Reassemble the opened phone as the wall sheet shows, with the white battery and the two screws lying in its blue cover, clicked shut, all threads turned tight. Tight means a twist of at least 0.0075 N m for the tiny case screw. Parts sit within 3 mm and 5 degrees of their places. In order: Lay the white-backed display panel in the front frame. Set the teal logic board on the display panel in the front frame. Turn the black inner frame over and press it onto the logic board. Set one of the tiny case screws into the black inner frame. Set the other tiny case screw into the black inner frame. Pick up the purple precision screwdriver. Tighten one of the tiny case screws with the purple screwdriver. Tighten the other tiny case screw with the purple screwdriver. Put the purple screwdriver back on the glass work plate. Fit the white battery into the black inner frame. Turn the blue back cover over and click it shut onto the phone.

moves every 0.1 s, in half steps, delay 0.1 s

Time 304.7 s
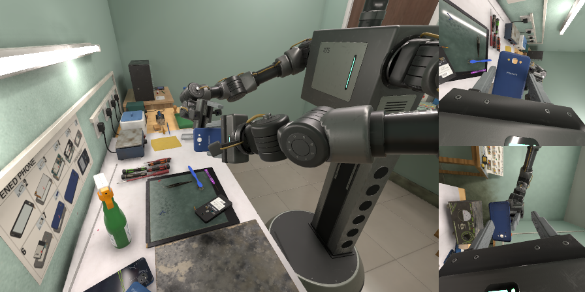C529 R501560402552489415522406526079e517556499 L493568379441542569495413549066e578518290

R552472605513462549500e471380573 L506588502450474472500
R545480597515462547500e477368554 L506594502450474472500
R536484592515462547500e486356541 L506596502448474471500
R530490587515462547500e493354526 L507602504450474470500
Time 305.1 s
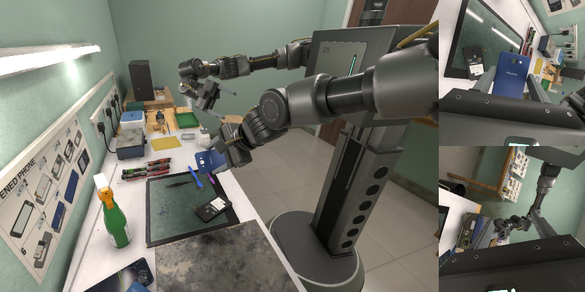C529 R510555423570517431546415526079e512534514 L494587379442573537468438572066e561509303

R526492583513462549500 L507604504451474471500
R521494576512462547500 L509604502451474474500
R517498573515462547500 L511602502454474474500
R511502567515462547500e523382491 L510592504462478477500
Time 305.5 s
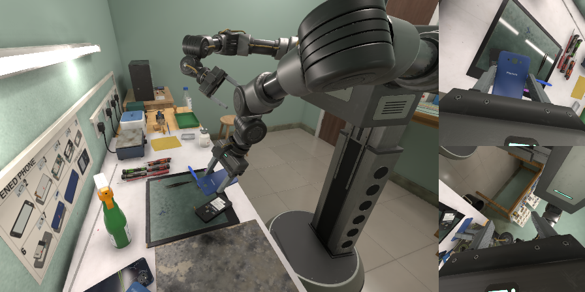C529 R515553440575547453564431534079e512506518 L495608380455589499446474580066e539508332

R506506563515464547500e529390491 L509578505470484482500e469572600
R503508558513464549500 L509558502482490490500e487564558
R498512551515464547500 L507540501493494496500e495540527
R492514543515462547500 L503522500498498499500e499522510
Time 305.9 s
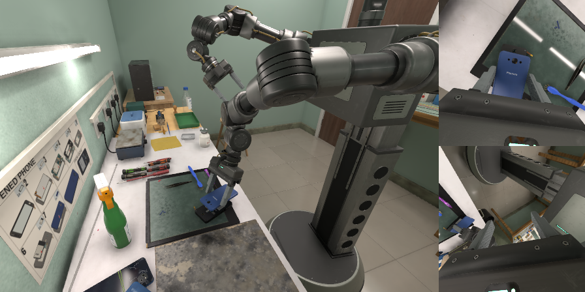C529 R517554453563574477574451545079e517484517 L497624380468591474435499576066e532521354

R486518538513464546500 L502512501
R480518535513464546500
R477524533513466546500
R473526525513464549500 L500500500
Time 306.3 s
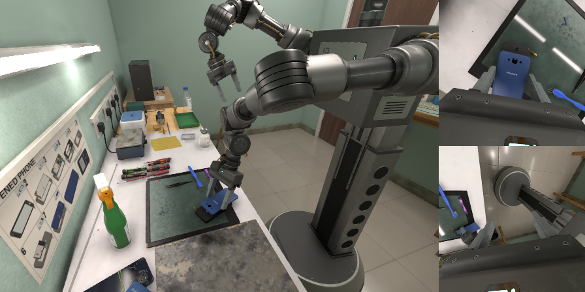C529 R514558462538592498573471561079e522473514 L497627380469591473434500575066e531524355

R469528518513464549500
R465530512513466546500e501492477
R461532508513466546500
R456536502513464546500
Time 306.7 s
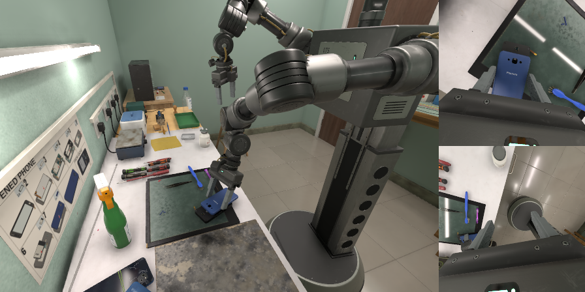C529 R508564466504599513563487577079e524469510 L497627380469591473434500575066e531524355

R451540495512464547500
R451540487512466545500
R452540482510470540500
R459534483510474535500
